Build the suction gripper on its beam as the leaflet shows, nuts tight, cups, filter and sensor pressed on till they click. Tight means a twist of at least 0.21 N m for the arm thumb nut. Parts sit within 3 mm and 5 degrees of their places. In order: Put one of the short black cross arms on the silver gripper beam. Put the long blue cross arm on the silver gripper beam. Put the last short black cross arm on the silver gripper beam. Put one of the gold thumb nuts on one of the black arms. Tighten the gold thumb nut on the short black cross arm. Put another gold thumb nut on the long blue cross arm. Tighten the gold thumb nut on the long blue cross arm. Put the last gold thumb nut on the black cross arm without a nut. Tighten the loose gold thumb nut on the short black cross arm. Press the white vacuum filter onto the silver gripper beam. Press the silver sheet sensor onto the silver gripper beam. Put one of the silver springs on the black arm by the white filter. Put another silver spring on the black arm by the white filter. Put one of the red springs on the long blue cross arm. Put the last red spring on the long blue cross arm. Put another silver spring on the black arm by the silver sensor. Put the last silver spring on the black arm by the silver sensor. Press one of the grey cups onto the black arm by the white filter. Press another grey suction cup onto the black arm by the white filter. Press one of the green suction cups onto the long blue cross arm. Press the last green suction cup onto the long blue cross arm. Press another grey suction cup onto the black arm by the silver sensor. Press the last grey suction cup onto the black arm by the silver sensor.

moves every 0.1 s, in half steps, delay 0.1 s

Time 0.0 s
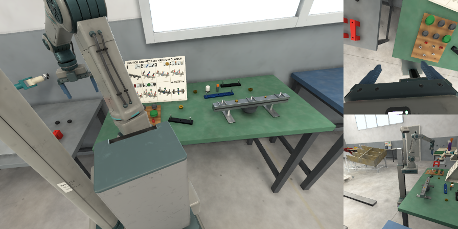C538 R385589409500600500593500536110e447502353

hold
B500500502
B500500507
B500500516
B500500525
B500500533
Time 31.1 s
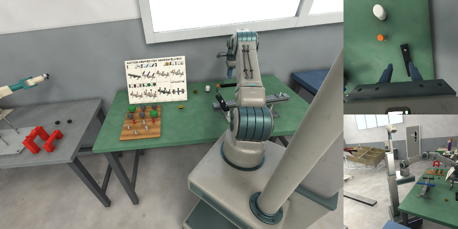C538 R588641520500600499508501600044e572559436

R497540514502486501500
R500520504
hold
hold
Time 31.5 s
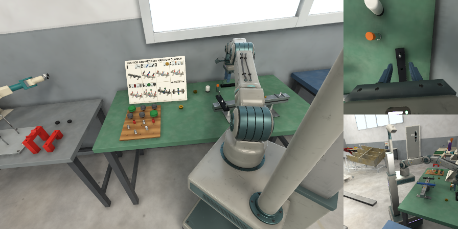C538 R587649524500600500496500600044e572569440

hold
hold
R498512499
R496526500
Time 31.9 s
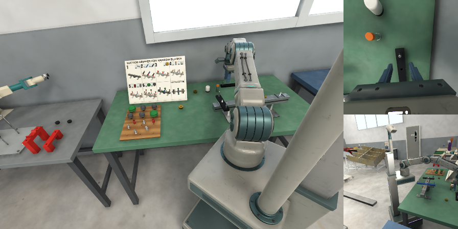C538 R587649524500600500497500600044e572568440

R496540500
R497544501
R500540500498498499500
R500530500
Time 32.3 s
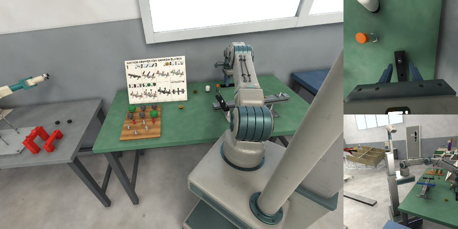C538 R586658524500600500497500600044e572572441

R500516500500500500500
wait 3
R500500500500500500460
R501500498500500500460
R501500498500500500460
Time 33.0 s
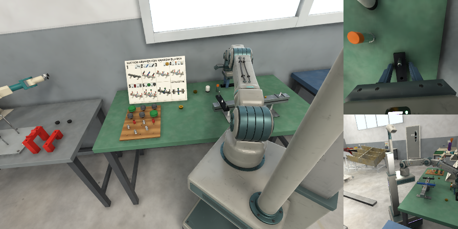C538 R586660524500600500496500600044e572575441

hold
R498500499500500500461
hold
hold
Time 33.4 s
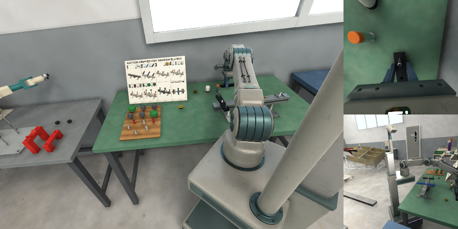C538 R586661524500600500496500600029e572575441

hold
R500500500
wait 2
R500482500
R502460496500502500500
R514438480500510500500
R527430460500522500500
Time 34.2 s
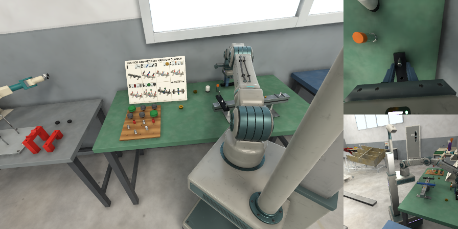C538 R586657524500600500497500600029e572572441

R541430440501536498500
R552438423501544498500
R557448417500550500500
R558458415499556502500
